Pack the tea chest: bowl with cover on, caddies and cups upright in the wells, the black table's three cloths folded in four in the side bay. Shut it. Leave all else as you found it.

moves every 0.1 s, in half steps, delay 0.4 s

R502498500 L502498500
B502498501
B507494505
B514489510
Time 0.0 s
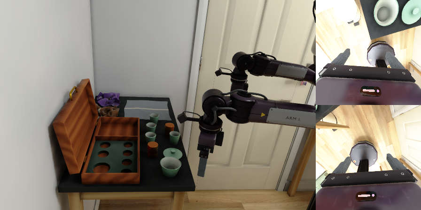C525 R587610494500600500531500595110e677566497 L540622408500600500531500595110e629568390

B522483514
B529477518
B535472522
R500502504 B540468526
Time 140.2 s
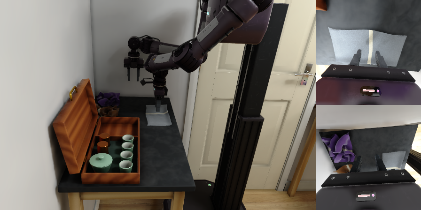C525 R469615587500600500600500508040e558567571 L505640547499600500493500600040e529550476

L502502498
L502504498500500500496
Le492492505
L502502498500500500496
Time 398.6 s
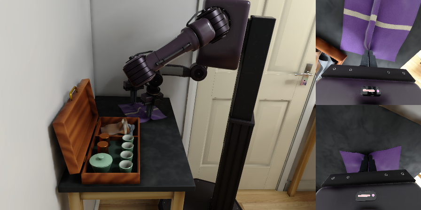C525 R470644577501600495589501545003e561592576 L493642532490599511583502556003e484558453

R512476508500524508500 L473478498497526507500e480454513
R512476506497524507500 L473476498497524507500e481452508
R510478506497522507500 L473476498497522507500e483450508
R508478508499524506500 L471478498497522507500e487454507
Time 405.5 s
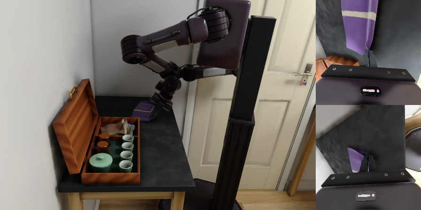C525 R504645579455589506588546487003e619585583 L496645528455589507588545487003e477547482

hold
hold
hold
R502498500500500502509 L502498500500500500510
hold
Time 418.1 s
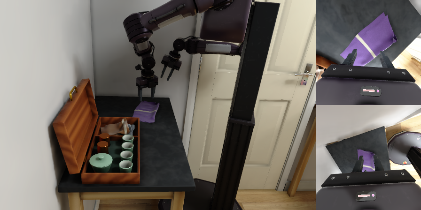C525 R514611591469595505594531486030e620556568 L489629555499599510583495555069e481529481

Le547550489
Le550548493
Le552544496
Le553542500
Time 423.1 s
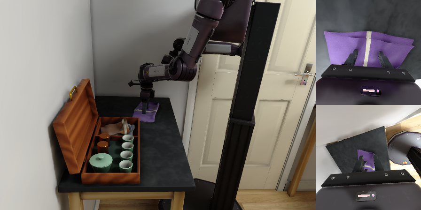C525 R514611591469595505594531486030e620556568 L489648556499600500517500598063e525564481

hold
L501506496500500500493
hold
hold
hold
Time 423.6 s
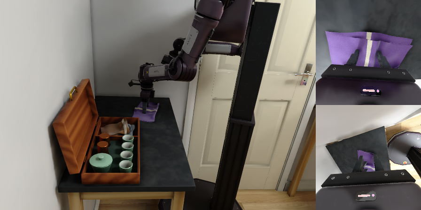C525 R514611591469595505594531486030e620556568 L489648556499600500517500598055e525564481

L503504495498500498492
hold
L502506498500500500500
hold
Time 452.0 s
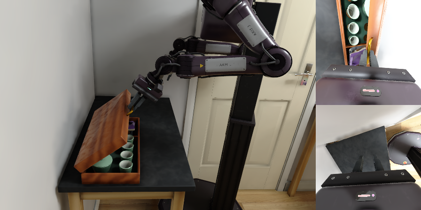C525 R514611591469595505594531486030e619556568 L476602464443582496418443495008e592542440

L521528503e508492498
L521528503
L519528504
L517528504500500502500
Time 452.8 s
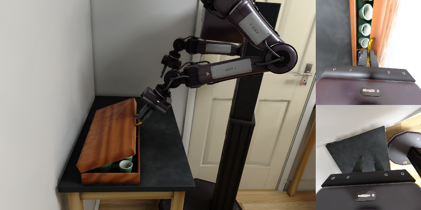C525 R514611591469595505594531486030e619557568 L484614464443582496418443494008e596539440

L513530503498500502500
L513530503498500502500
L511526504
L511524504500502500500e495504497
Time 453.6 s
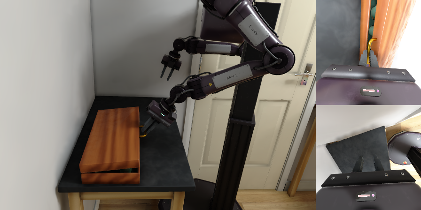C525 R514611591469595505594531486030e619557568 L489629465440580496420440494008e596540443

hold
hold
hold
L505500503
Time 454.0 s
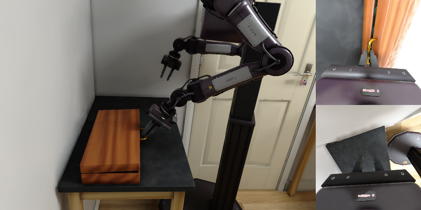C525 R514611591469595505594531486030e619556568 L490632465440580496420440494008e596541443

hold
L507502503500500500500
L507504503
L507506503
L507504503
L507504503
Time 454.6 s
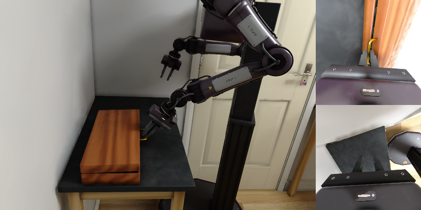C525 R514611591469595505594531486030e619556568 L490632465440580497420440494008e596541443

L507506503498502500500
L507506503
L507504503500500500500
L507504503
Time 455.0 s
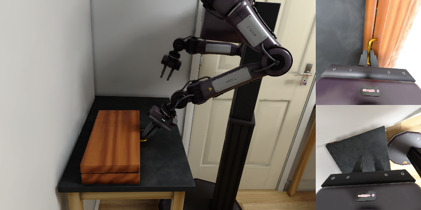C525 R514611591469595505594531486030e619556568 L490634465440580496421439494008e595541443

L507508503
L507512503
L502498502500500498500
L504498501
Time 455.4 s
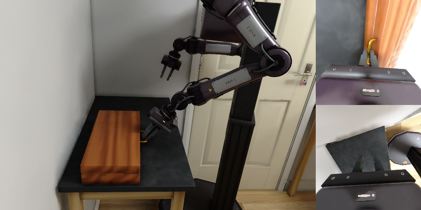C525 R514611591469595505594531486030e619556568 L490635465439579496421439494008e595542444

hold
hold
hold
hold
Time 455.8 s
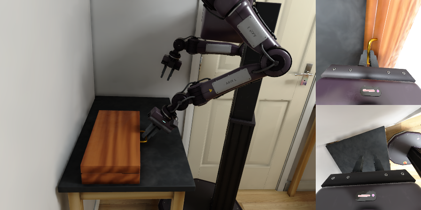C525 R514611591469595505594531486030e619556568 L490635465438579496422438494008e595542444

L502498502
hold
hold
hold
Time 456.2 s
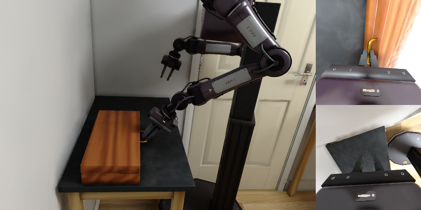C525 R514611591469595505594531486030e619556568 L490635465439579496421439494008e595542444

R502498502
hold
hold
hold
L502498502500500500512
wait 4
L500500498
hold
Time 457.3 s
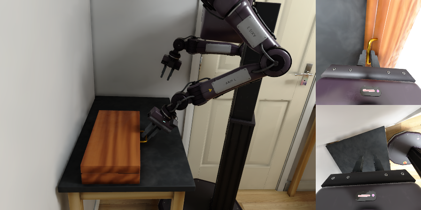C525 R514610591469595505594531486030e619556568 L490635465439579496421439494013e595542444

hold
hold
hold
hold
hold
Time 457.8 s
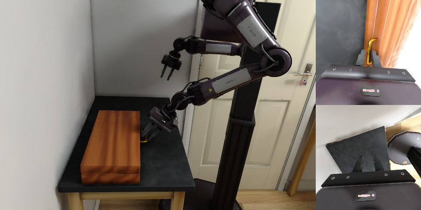C525 R514610591469595505594531486030e619556568 L490635465439579496421439494020e595542444

L507494503
L511488504500502500500
L517482502
L519476502500500500503
L521472501
L521468501500500500514
L517464502
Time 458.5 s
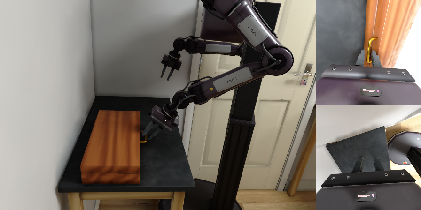C525 R514610591469595505594531486030e619556568 L491633465439579496421439495020e596541444

L515462501500500498523
L513462501
L508462500500500498516
L506460501e510476488
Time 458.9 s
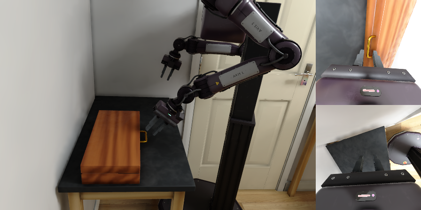C525 R514610591469595505594531486030e619556568 L496627465439579496421439495033e600536443

L507462503500502498513e514478499
L505468503e537488572
L504474501e549494635
R500500502 L506478501500500500504e534494624
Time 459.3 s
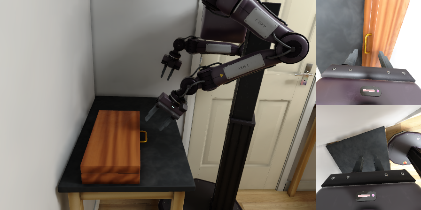C525 R514610591469595505594531486030e619556568 L498618466440580496420440495064e604530443

L504484501e513494567
Le503498524
hold
hold
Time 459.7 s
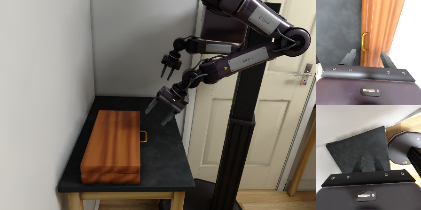C525 R514610591469595505594531486030e619556568 L499612466441581497420441495080e611527457

hold
hold
hold
hold
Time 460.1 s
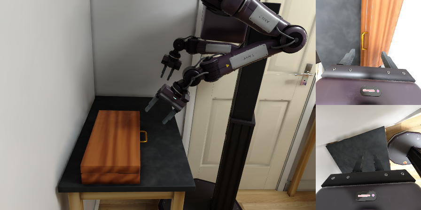C525 R514610591469595505594531486030e619557568 L499610466441581497419441496080e613526466

L500500500
L498500500
hold
hold
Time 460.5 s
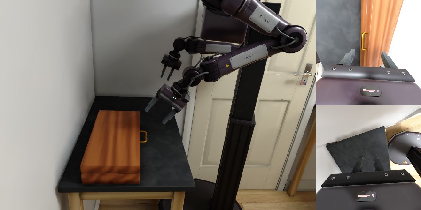C525 R514610591469595505594531486030e619557568 L499610466441581497420441496080e613526465

hold
hold
hold
hold
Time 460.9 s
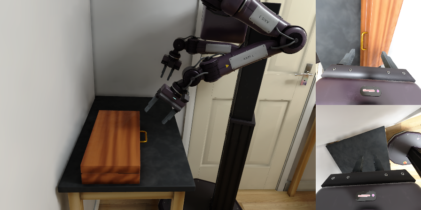C525 R514610591469595505594531486030e619557568 L499610466441581497420441496080e613526465

hold
hold
hold
hold
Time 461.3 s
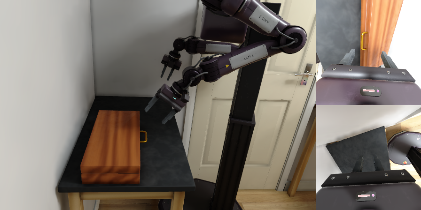C525 R514610591469595505594531486030e619557568 L499610466441581497420441496080e613526465

hold
hold
hold
hold
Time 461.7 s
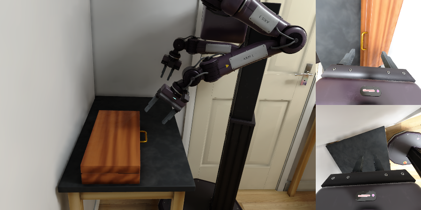C525 R514610591469595505594531486030e619557568 L499610466441581497420441496080e613526465

done
